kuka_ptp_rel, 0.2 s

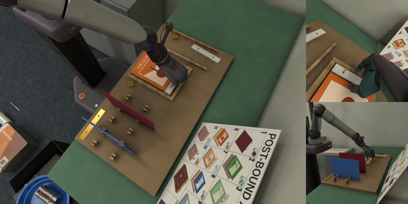R joints 35 56 49 101 75 -25 -96, 619 40 54, 0 10 -99, 100 0 0, 20, tips 15 23 124, 15 71 125, 7 44 71, -10 40 63, -22 39 58. Torso joints 717. Base. Camera 741 -293 702, -21 27 -94, 84 53 -4

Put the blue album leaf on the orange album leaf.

PTP_REL {A1 0.08, A2 -0.22, A3 0.05, A4 0.11, A5 0.28, A6 0.04, A7 -0.19}
GRIP(20.8)
SET_middle({middle_x -1.0, middle_y 0.0, middle_z 1.4})
SET_ring({ring_x 0.0, ring_y -0.1, ring_z 1.6})
SET_little({little_x -0.3, little_y -0.1, little_z 1.4})
